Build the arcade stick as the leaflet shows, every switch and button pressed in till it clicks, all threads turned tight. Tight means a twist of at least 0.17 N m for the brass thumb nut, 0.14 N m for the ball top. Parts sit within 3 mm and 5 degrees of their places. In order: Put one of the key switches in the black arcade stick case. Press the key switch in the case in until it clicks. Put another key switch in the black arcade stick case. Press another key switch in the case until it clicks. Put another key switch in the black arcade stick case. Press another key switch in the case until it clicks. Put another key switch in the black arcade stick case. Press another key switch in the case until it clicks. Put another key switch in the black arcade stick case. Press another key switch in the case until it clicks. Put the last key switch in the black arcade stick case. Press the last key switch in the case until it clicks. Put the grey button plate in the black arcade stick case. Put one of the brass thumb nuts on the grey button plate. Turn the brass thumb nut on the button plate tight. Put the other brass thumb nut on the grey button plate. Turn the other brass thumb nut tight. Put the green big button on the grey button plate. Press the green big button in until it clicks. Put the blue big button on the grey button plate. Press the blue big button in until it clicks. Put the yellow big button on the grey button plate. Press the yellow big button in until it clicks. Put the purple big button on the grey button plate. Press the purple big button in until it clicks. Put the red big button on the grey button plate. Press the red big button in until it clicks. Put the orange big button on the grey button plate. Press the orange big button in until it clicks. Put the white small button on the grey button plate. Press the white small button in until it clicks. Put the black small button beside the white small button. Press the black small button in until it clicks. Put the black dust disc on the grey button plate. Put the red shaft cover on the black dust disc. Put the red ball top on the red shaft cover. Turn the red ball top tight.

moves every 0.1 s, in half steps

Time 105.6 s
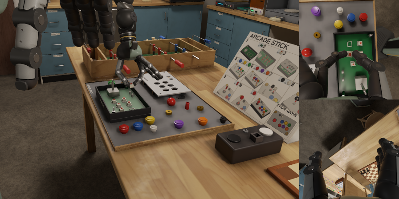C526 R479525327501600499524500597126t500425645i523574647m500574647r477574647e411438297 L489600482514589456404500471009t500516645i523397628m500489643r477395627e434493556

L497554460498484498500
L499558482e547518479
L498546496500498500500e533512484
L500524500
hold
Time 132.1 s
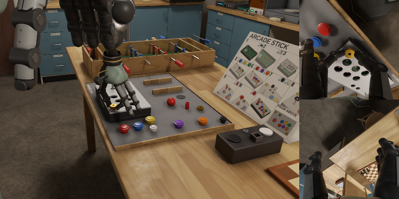C526 R478525326501600499524500597126t500425645i523574647m500574647r477574647e411438297 L475611462500600501412500548019t500520644i523415643m500484646r477415643e471509527

L498498500500598500500t500486495m500520491e508490493
L498498500500618500500
L498498500500616500500t500486495i500502501m500521491r500502501
L496498500500616500500i500503502r500503502e508488493
L496498500502618500500
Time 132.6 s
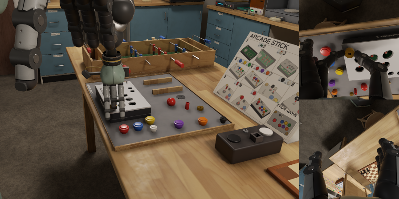C526 R479525326501600499524500597126t500425645i523574647m500574647r477574647e411438297 L475611461501600501483499599018t500520644i523416642m500484646r477415642e473506526

L498498500502618500500
L498498500500618500500i500500499r500500499
L498498502500618500500e506488494
L498498502500618500500
L498498502500618500500i500504502r500504502
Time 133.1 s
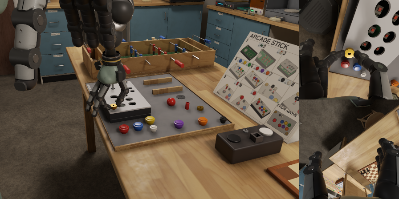C526 R478525326501600499524500597126t500425645i523574647m500574647r477574647e411438297 L474611461501600501586499551018t500519644i523418643m500484646r477417643e474504525

L498498502500618500500
L500498500500616498500e506488494
L500498500500620498500
L500498500500616500500
L500498500500618500500e506486494
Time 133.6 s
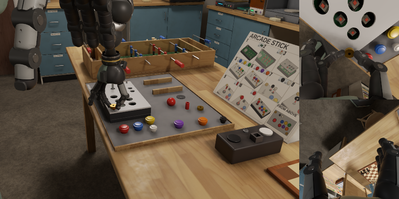C526 R478525326501600499524500597126t500425645i523574647m500574647r477574647e411438297 L474611461501600500584499445018t500519644i523422645m500484646r477422645e475501524

L500498500500616500500
L500498500500616500500
L500498500500616500500e509486491
L500498500500618498500
L500498500500618500500
